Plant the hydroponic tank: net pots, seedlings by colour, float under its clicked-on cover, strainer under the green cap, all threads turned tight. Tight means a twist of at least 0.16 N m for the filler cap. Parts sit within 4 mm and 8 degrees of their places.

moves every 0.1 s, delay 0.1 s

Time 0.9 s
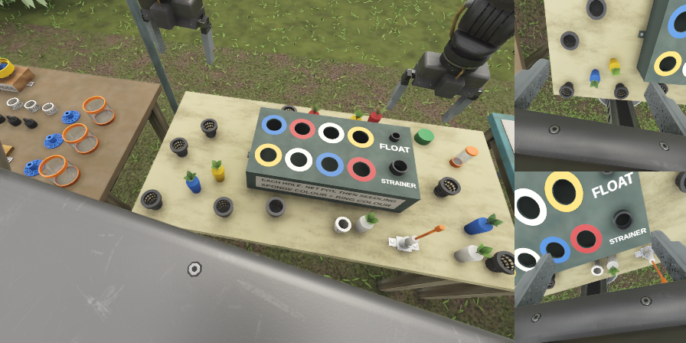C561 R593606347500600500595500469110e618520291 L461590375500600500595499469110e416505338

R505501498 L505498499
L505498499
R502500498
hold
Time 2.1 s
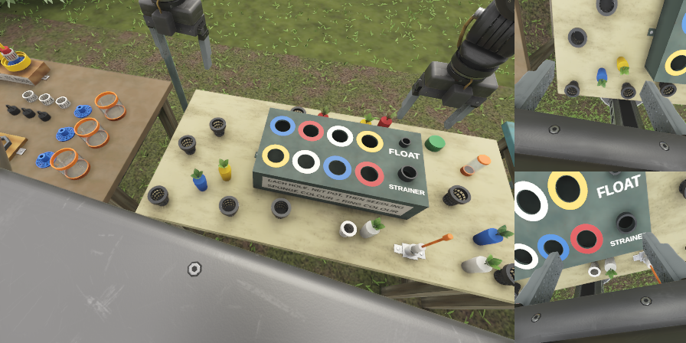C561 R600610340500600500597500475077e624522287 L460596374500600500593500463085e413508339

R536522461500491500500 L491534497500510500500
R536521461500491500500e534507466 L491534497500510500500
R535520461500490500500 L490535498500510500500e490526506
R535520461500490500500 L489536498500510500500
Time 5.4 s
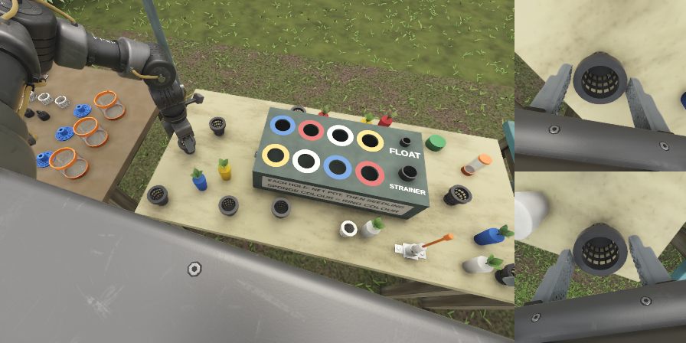C561 R667668267500600500592500539063e659555224 L443668371500600500551500414063e405557345

R500499500500500500497 L500500499500500500497
L500500500
L500500500500500500497
R500500500500500500497
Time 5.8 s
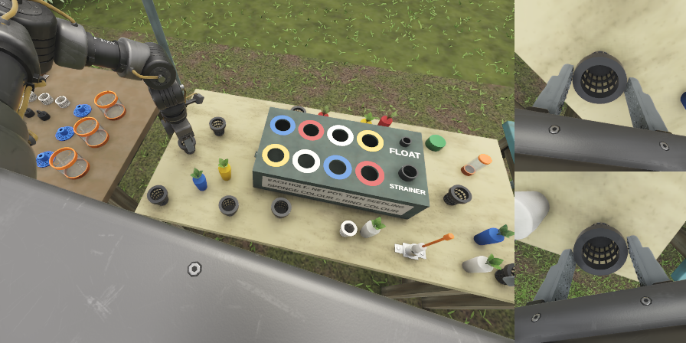C561 R667668267500600500592500539060e659555224 L443668371500600500551500414058e405557345

L500500500500500500497
R500500500500500500497
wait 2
R499496500 L500498500
R499479501500499500497 L500490500
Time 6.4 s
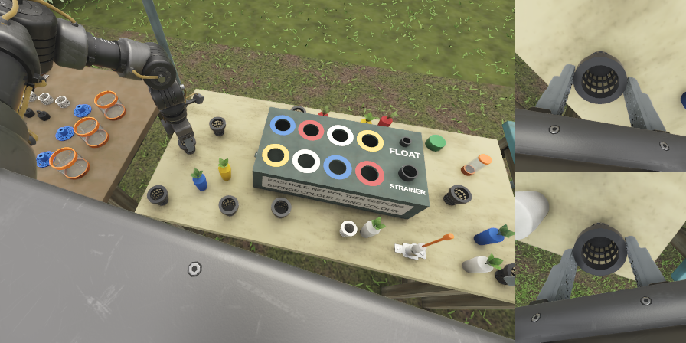C561 R667668267500600500592500539056e659555223 L443668371500600500551500414057e405557345

R497460502500498500500 L502481500
R492448506500497500500 L512474500500502499500
R485447510500497500500 L521472501500503500500
R477451517500497500500 L530473502500504500500
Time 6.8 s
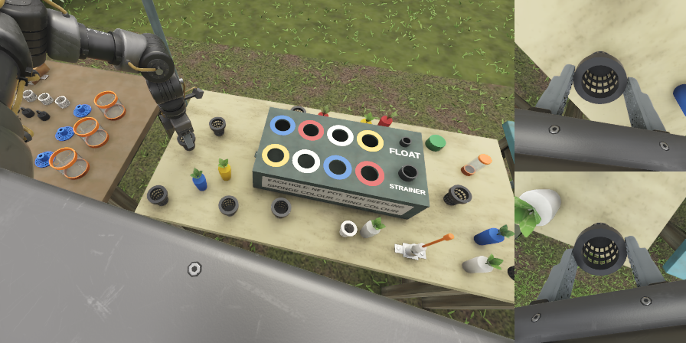C561 R665651269500600500591500542055e660548217 L446660371500600500550500413057e406552346

R471458522499497501500 L535478503500504500500
R465465528499496501500e499484524 L537481503500504500500
R460471531499496500500 L537482503500503500500
R456477532500496500500 L537483503500503500500
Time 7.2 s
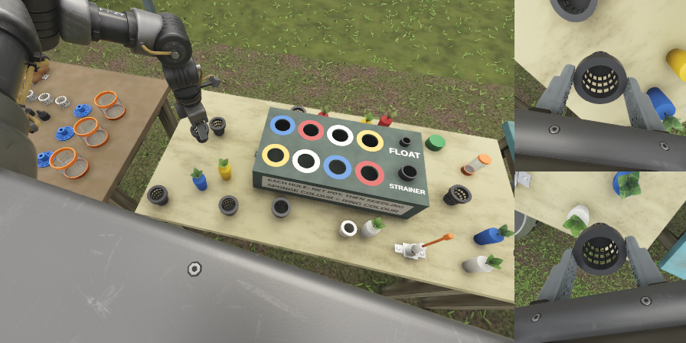C561 R649634280500600500588500547055e659543225 L462650372500600500544500410057e416548349

R455483533500497500500 L537485503500504500500
R455489534500497501500e489483548 L538485503500504500500
R455493535500496501500e486482550 L539486503500504500500
R454495535500496500500e483488551 L539486503500504500500
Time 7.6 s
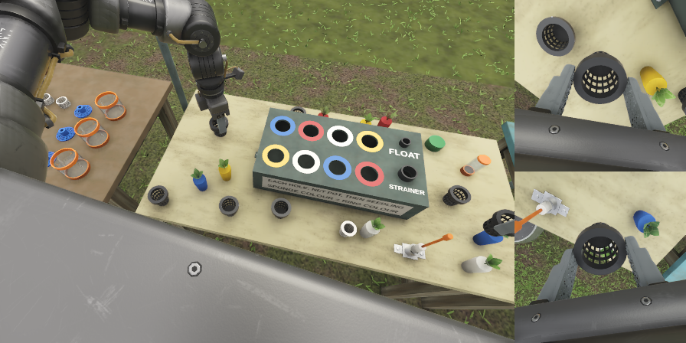C561 R633628293500600500586500551055e655537245 L477644373500600500540500408057e430545352

R454498534500497500500e480494550 L538487502500503500500
R453500535500497500500 L540488502500503500500
R454503535500496501500 L540489502500504500500e540495499
R454505535500496501500 L540490503500504500500e539493498
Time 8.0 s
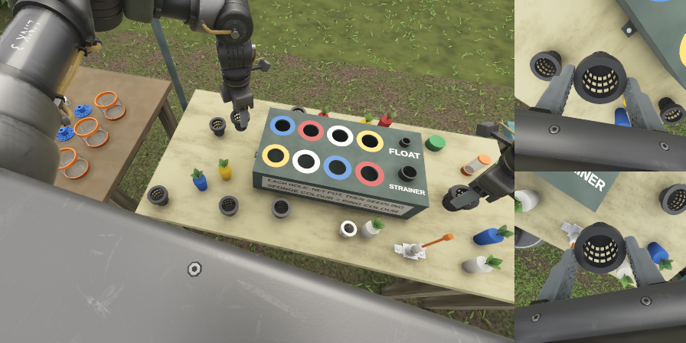C561 R613627308501600500583499555055e645535266 L493639374500600500535500406057e445542352

R454507535500497500500 L541491503500504500500e541496496
R455509534500497500500 L540493503500503500500e539498495
R455511533501496500500 L539494503500503500500e540500493
R461512529501497500500 L535497502500503500500e537501492
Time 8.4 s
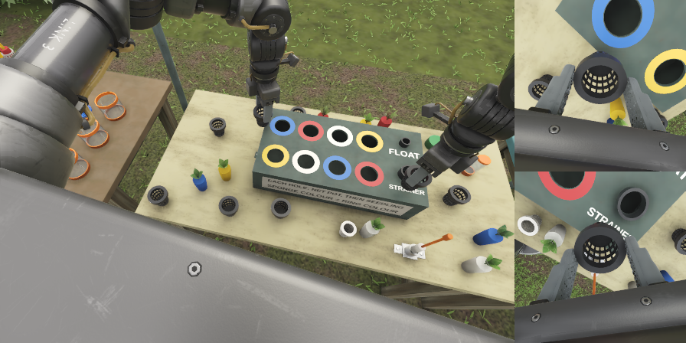C561 R592632324500600500580500560055e630538285 L512636375500600500530500405057e462541350

R469512524500498500500 L529501501501503500500
R478512517500498501500 L520505501501502500500
R485510511 L513506501
R493506505501499500500 L506504500500501499500
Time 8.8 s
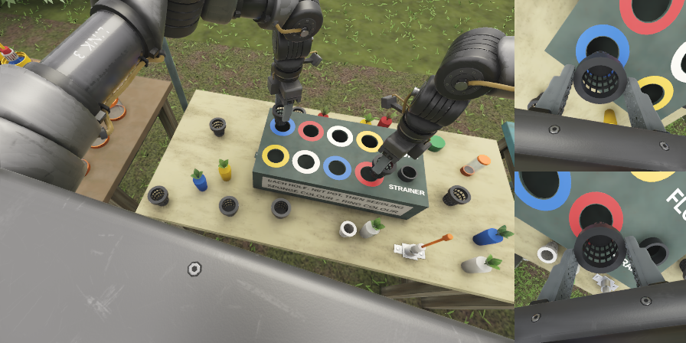C561 R581637332500600499578501562055e621542294 L522637376500600500527500404057e473544347

L501502500
hold
hold
R499516501 L499517500
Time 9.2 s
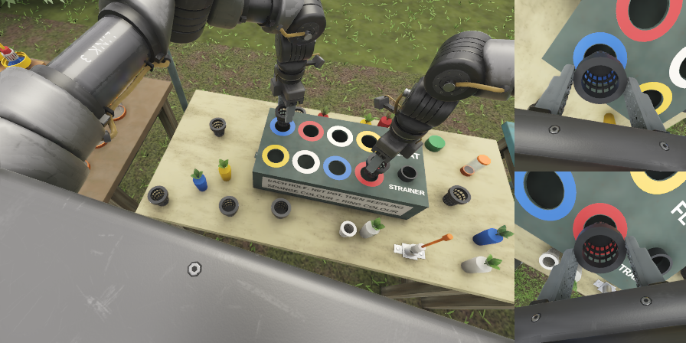C561 R581638333500600500578500563055e620543294 L522638376501600500526500404057e473544347

R499532501 L499533500
R499535501 L499535500500500501500
R500526501 L501525501
R500515500 L500514499
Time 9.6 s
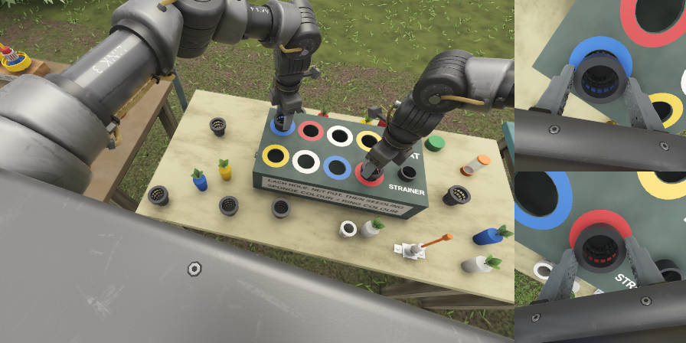C561 R581649333500600500578500563055e618551295 L522649376500600500526500404057e476553345

R500506499500500500513 L499506499500500500512
hold
hold
hold
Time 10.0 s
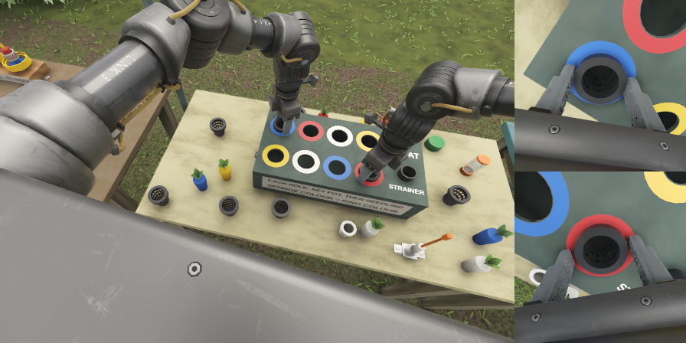C561 R581652333500600500578500563068e618553296 L522652376500600500526500404065e476555346

R501496500 L501498499
R508481498 L500488499
R519467497 L497479500
R536472495501499500500 L483478504500501500500
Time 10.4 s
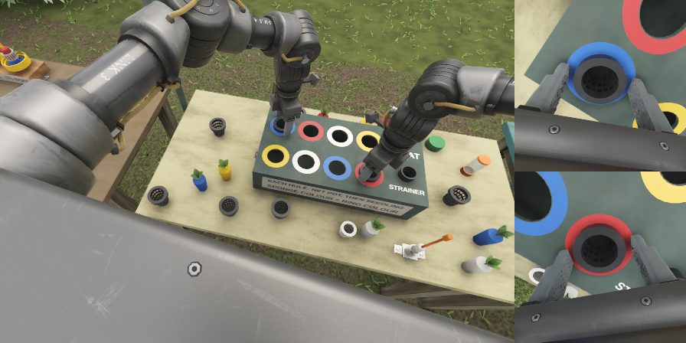C561 R583647332500600500578500563068e622548293 L522649376500600500526500404069e475551346

R550488493500498500500e529486476 L468485508
R556499492499498500500e528491475 L457496511500502500500e460490512
R557503493500498500500e525496475 L454505512e461494509
R557507493500498500500 L452510513500502500500e462500508
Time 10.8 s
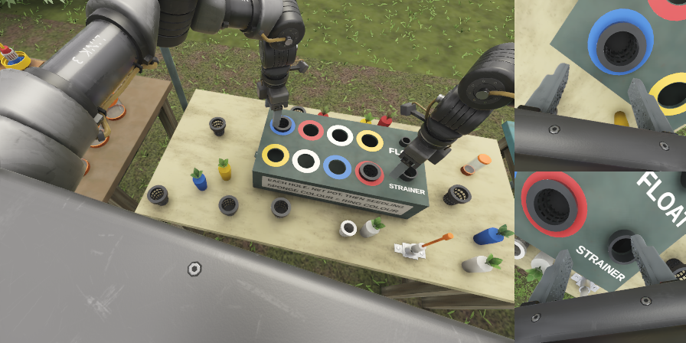C561 R603641330500600500576500565068e633543283 L508644380500600500524500403069e459546351

R557510491500498500500 L453513512500502500500e464504506
R556512492 L454515511500502500500e466505504
R555515492500498499500 L456516510499502500500
R555520492500498499500 L455518511500502500500
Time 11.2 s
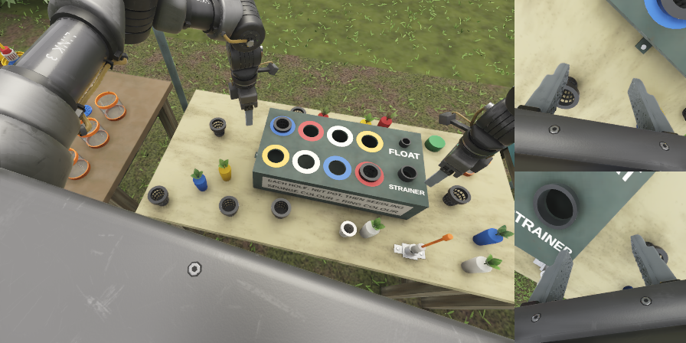C561 R627646327499600500575501566068e640546275 L488650385500600500521500402069e445549352

R551523493 L456519512500502500500
R543524494500499500500 L462518510500502500500
R533523496501498500500 L470516508e482513498
R522521497 L480514505500501500500e488514498
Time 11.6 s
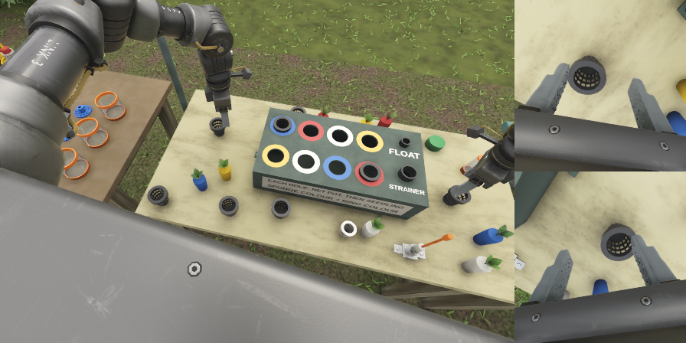C561 R649657323499600500573501569068e642553272 L470658389500600500518500402069e435554352

R514516498e499517500 L488512503
R507509499500500499500e499512501 L494507502
Re500505501
R499500500
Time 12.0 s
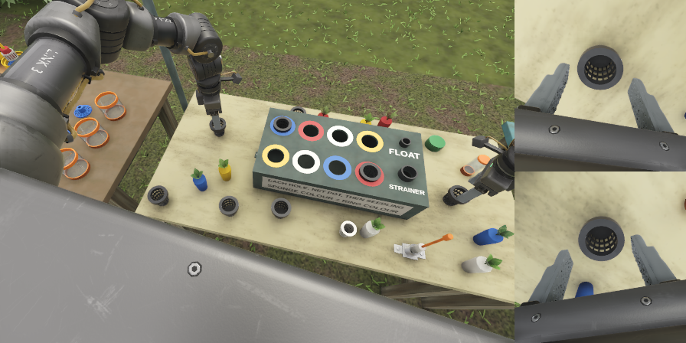C561 R653661323500600500572500569068e641558272 L467661390500600500518500402069e434557351

hold
R499501500500500500497 L499501500500500500497
R500510500 L500510499
R500519500500500500497 L500519499500500500497
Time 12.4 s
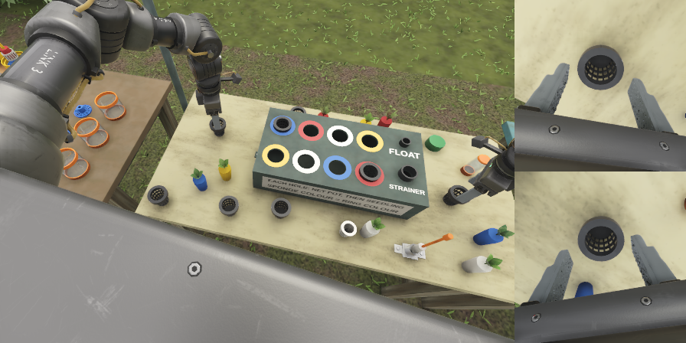C561 R653663323500600500572500569065e641559273 L467663390500600500518500402066e434558352

R500519500 L500519499
R500513501 L500513500
L501506500
R499501499
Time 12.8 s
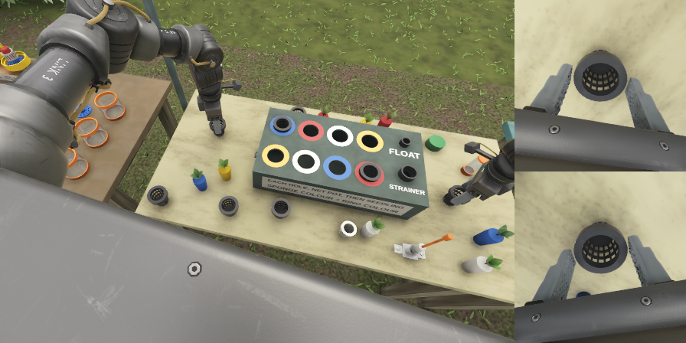C561 R652669323500600500572500569062e639563274 L467669390500600500518500402063e436562351

hold
R500500500500500500497 L499499500501500500497
hold
L500500500
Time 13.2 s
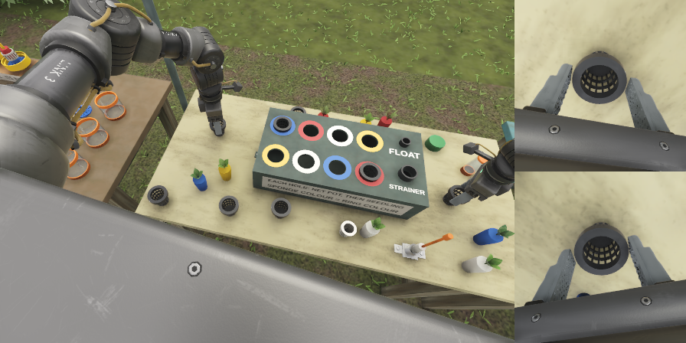C561 R652669323500600500572500569061e639563274 L467669390500600501518501402063e435562351

R500500500500500500497 L501500499499500500497
hold
R500500499500500500497 L500500500500500500497
hold
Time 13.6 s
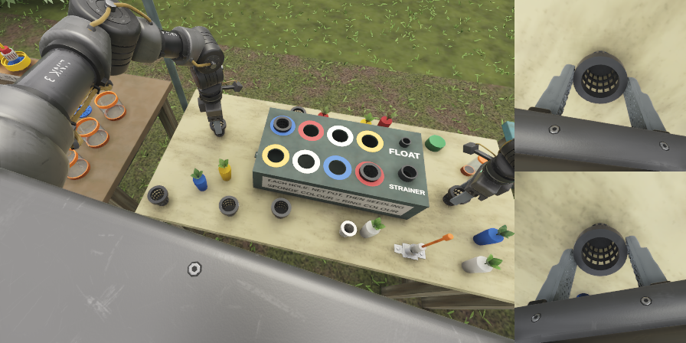C561 R652669323500600500572500569057e639563274 L467669390500600500518500402057e436562351

hold
R499497501 L500498500
R498485502 L501489499
R495471503 L503478497
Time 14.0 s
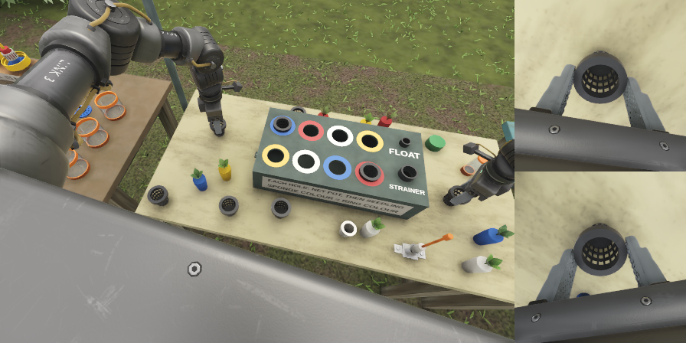C561 R652666323500600500572500569057e639561273 L467667390500600500518500402057e435561351

R487459507e505470497 L511470489
R478454511e501466503 L520466481
R470455517e496471509 L527467476
R464461521e491477514 L530470474
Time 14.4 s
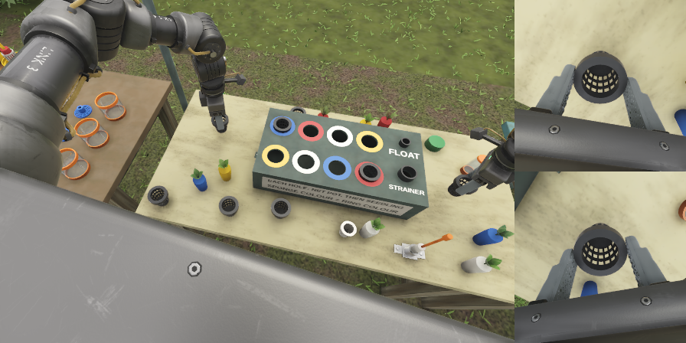C561 R644649328500600500572500569057e641549274 L475654384500600501518501402057e433552352

R459468524 L531473473
R455474526 L533475472
R453480526 L532478471e516485501
R451484527 L533478471e521484500
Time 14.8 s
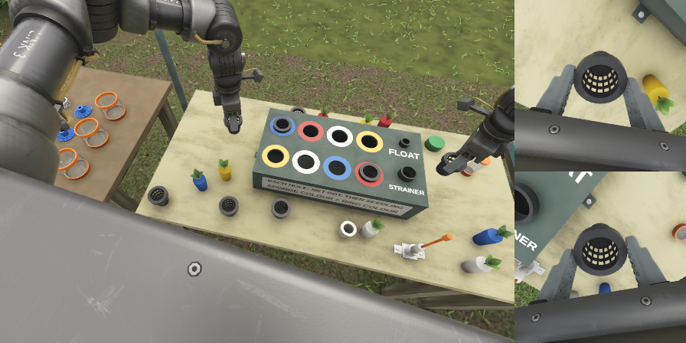C561 R625637339500600500572500569057e633543283 L488643371500600501518501402057e438545352

R451488528 L534480470
R451492529 L534483469
R450497529e460499530 L536486469
R451501528 L535490469
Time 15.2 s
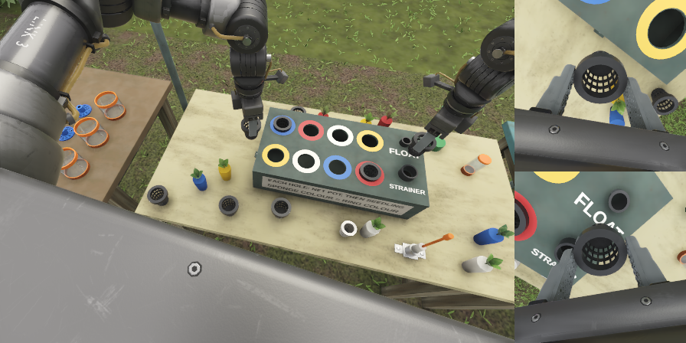C561 R604633351500600500572500569057e618542295 L503635359500600500518500402057e448540352

R457503524 L531496473
R464506520 L526502477
R475509514 L518507483
R484510509 L512509490
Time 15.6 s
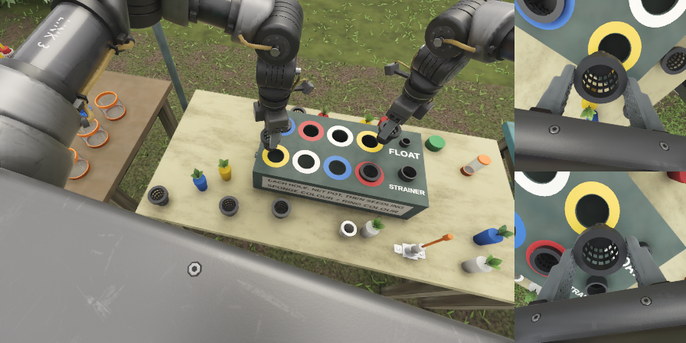C561 R590635359500600500572500569057e603545304 L513635349500600500518500402057e458542351

R493506505 L506506495
R498502502 L502503498
hold
hold
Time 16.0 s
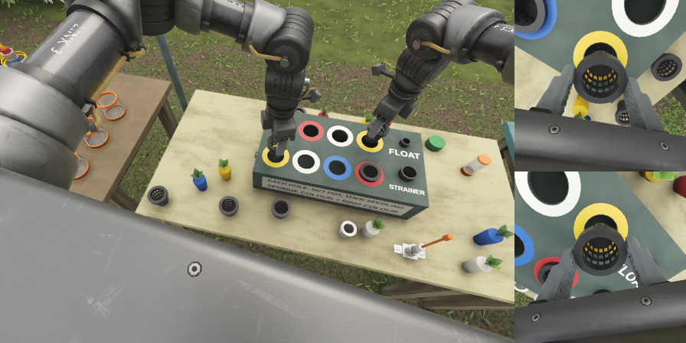C561 R587638361500600500572500569057e601547305 L515638348500600500518500402057e460544350

R500517500 L499516500
R500532500 L499532500
R501535500 L499535500
R501526501 L500526501e505516499
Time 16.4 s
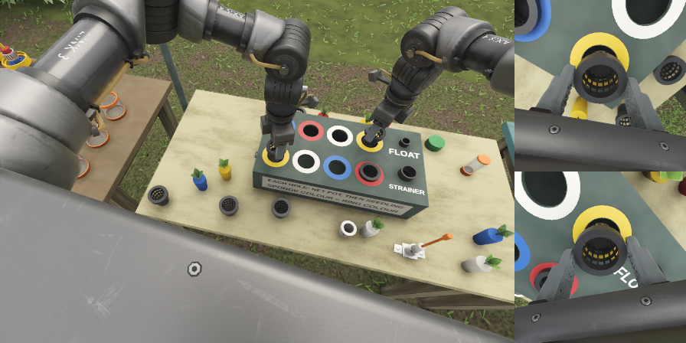C561 R587646361500600500572500569057e599554306 L515646348500600500518500402057e461551350

R500515499 L500514500e503507499
R500505499501500500512 L500505499500500500512
hold
L499501499
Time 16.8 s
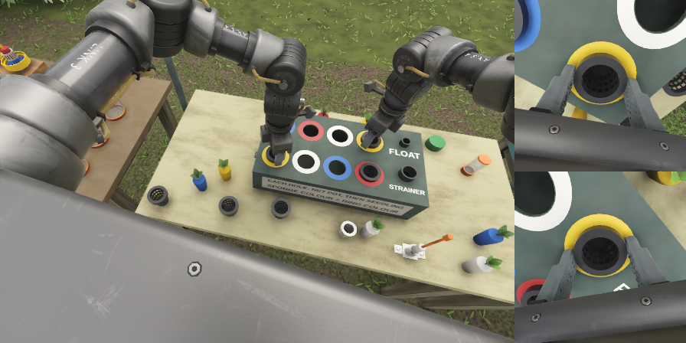C561 R588652361500600500572500569057e598557306 L515652348500600500518500402057e462553350

hold
R500497500 L500498501
R499486499 L500487500
R496475497 L496476498501501500500
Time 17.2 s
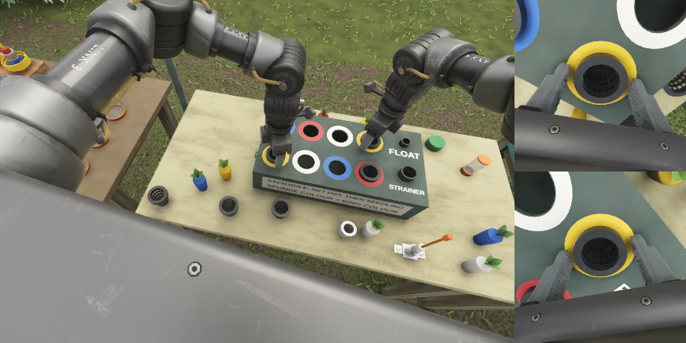C561 R587650360500600500572500569069e599555305 L515650347500600500518500402069e461552350

R481472487 L479475493501502500500
R466475475e514478495 L460480489500502500500
R455482469e509483497 L449491486499503500500
R452488468 L445500485500503500500
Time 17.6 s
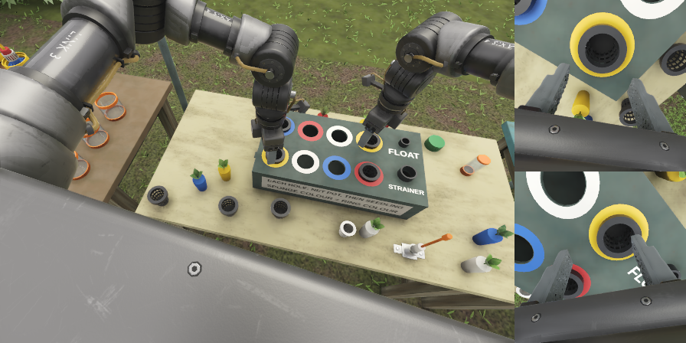C561 R575640353500600501572499569069e604548304 L501643344500600501515501401069e447547352

R451495466e494492502 L444507484499503500500e450503501
R453495467499500500500e488492505 L446506486499503500500e451501498
R452499465e483492508 L446509485500503500500e451504496
R451501466e477493509 L446511484500503500500
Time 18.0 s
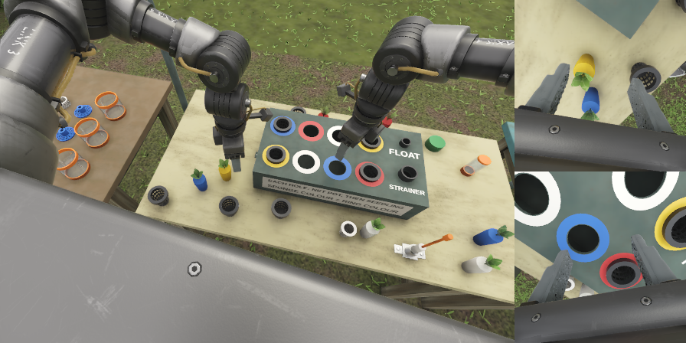C561 R558638340500600501572499569069e600544305 L481644338500600500511500401069e426547351

R452504466e474499509 L446512484500503500500
R453507467e472508509 L447513485500503500500
R453511467e469513510 L448514485499503501500
R455514468e466516508 L449514486500503501500
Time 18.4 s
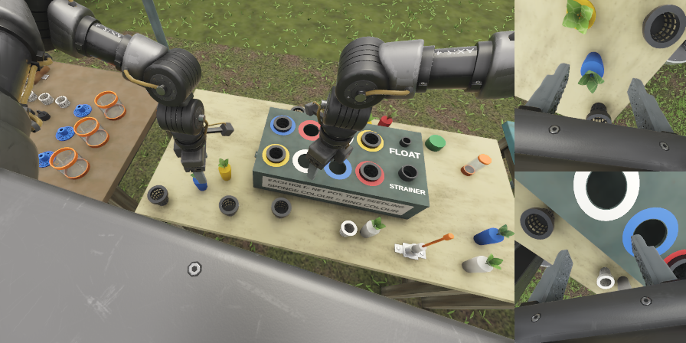C561 R535641324500600500572499569069e588546309 L456650331500600500506500400069e405551345

R458523470e466522506 L448516485500503500500
R462529474e467526504 L449516486500503500500
R474534481e474529501 L455516487500503500500
R486533491 L465514490
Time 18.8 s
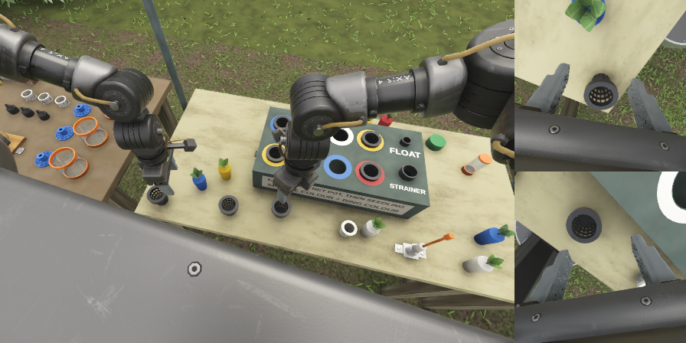C561 R521650314500600500572500569069e574556311 L437656326500600500502500400069e384554332

R497531496 L475514492500501501500e475512477
R500522499e500521497 L485511496500501501500e483512483
R501512500e503515497 L492507498
hold
